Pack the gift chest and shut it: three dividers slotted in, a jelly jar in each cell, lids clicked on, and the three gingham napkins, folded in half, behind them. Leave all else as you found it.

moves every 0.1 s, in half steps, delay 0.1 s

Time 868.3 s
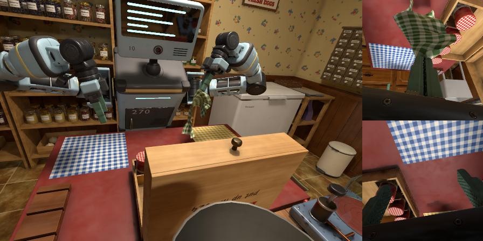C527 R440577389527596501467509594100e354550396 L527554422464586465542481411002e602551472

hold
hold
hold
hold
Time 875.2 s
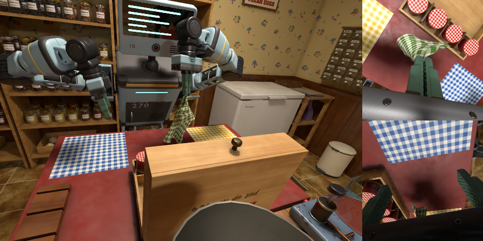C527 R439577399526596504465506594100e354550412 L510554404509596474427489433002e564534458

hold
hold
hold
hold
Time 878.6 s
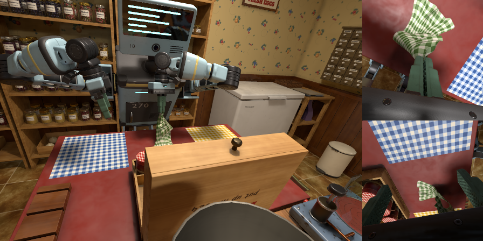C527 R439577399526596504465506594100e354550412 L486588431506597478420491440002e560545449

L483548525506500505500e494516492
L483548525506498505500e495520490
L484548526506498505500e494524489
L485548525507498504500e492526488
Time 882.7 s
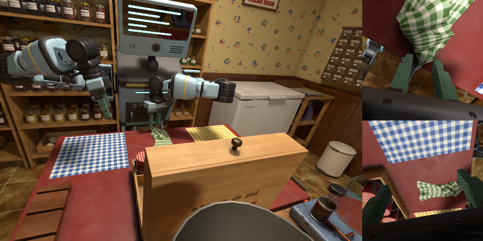C527 R439577399526596504465506594100e354550412 L478612445499599488423491437030e556558443

L499486501
hold
L500500500
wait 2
R504502501501500501485 L503494497500494503540
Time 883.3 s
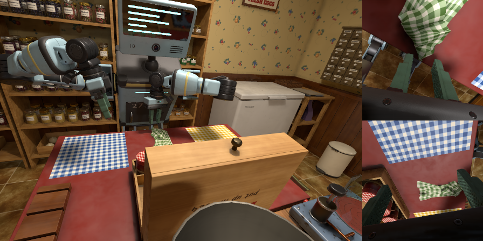C527 R439577399526596504465506594100e354550412 L478609445498599489423491437030e556556444

R509506502 L508488494500490506540
R514510505 L514480491500482508540
R519512509 L518474489500476511533
R523514510503502500500 L519468488501472514500
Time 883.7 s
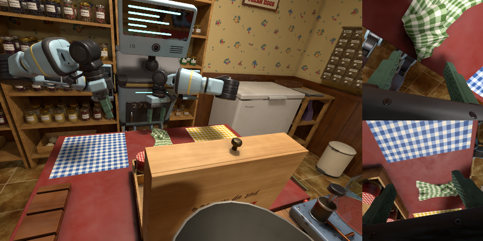C527 R442579400526596504465505594085e356550411 L480605443494599488430488429074e559556446

R526516510 L521464486502468515500e539490528
R527518512 L523464484502468515500e542490531
R527518512 L523466484502468515500e538494530
R527516512503500500500 L523476484505468515500
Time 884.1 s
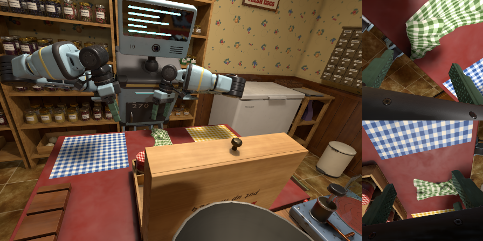C527 R447583402526596505466504594085e359550409 L485597440485598487451481415085e568554452

R526516513 L523488484508468515500
R527518512 L525494482508468515500
R527518512500502500500 L525498482508468515500
R526516510503502500500 L523500484511468515500
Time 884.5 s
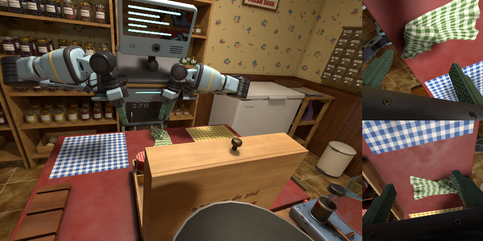C527 R454587405526596506466503594085e365550405 L491595436476596487479482404085e578557459

R527516512 L523500484511470515500
R527518512 L523500481509470517500
R526518513501500501500 L525500482509468517500
R525516512e521494492 L525500482509468514500
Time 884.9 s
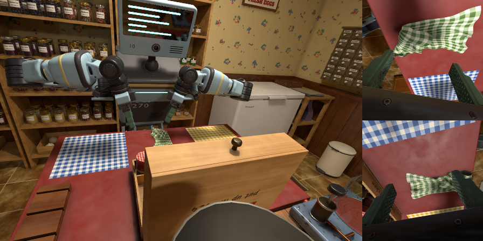C527 R460591408525596508467501594085e370550403 L496595432467594488505489401085e585562465

R526516510501502499500e520494494 L525500482509470514500
R525514512501502499500 L522500485509472514500
R520514511 L519500485508474512500
R516510506 L514500488506480508500
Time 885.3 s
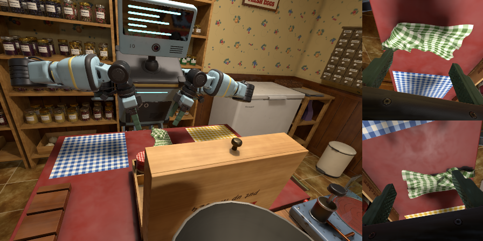C527 R465594410526596509467500595085e375549401 L501595428460591486527497404085e589565471

R510506504501500501500 L510500493503488506500
L504500496
hold
R500500500 L500500500500500500500
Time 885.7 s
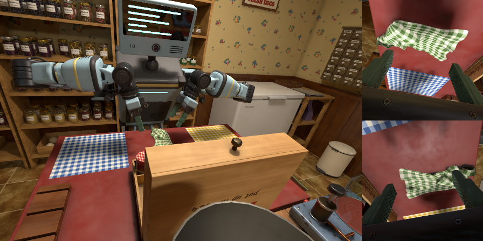C527 R467595411525596509467500595085e377549400 L502595427459590485533499405085e590566472

hold
R500500500499498499485 L500500500500500500488
R500500500499494499500
R500500500497490497500 L500502500e500492503
R501500499496482496500 L499504499
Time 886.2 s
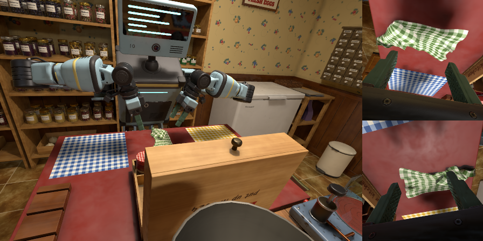C527 R467595411526596509464501593070e376549400 L502595427459590485533499405073e591565472

R500500500493474496500 L500506497499498501500
R500502500491470495500 L500508497500498503500
R500500500490468493500 L500506497
R500500500490466493500 L499506499
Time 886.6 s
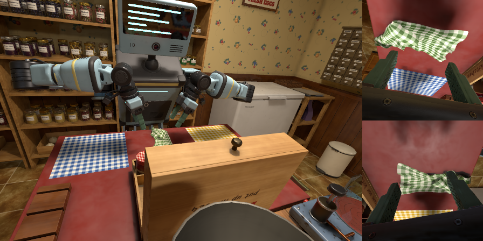C527 R467595411528596509444509582070e376551400 L502596427458589485534500406073e591566473

R500500500490466493500 L499506499
R501500499490466493500 L500506497499498501500
R501500499488464495500 L498508496
R500500500488464495500 L500508497
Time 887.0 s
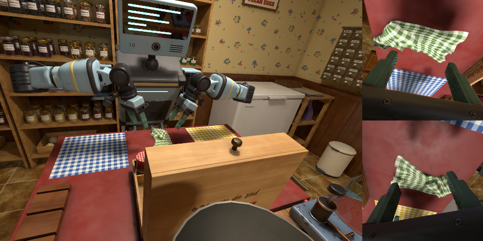C527 R467595411530595509427517566070e375553400 L502598426457589484534499406073e591566473

R500500500490466493500 L500508497500500503500
R500500500490466493500 L498508496
R500500500490466493500 L498506496
R500500500490466493500 L499506499500498500500
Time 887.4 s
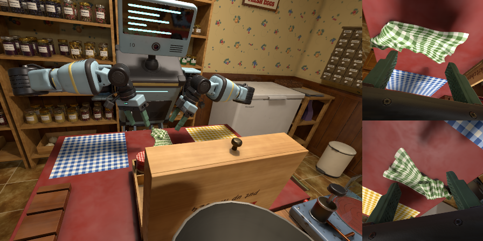C527 R467595411532594509413525543070e374555399 L502599426456588484534500406073e591568473

R499500501490466493500 L499506499
R499500501490466493500 L500506497499498501500
R500500500490466493500 L500508497
R501500501490466493500 L500508497
